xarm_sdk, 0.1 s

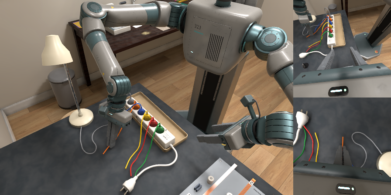R 688 -57 17, 32 5 -95, 15 -99 0, 3. L 482 243 151, -13 -66 -74, -98 20 0, 66. Camera 954 383 708, -55 -51 -66, -68 73 0
right.set_servo_cartesian([688.4, -57.4, 17.1, -179.7, -19.0, 8.7])
right.set_gripper_position(21)
left.set_servo_cartesian([482.2, 243.2, 150.8, -179.8, -42.2, -101.6])
left.set_gripper_position(437)

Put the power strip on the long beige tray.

right.set_servo_cartesian([688.6, -57.3, 16.9, -180.2, -19.2, 8.9])
right.set_gripper_position(266)
left.set_servo_cartesian([482.3, 243.2, 150.7, -179.8, -42.2, -101.5])
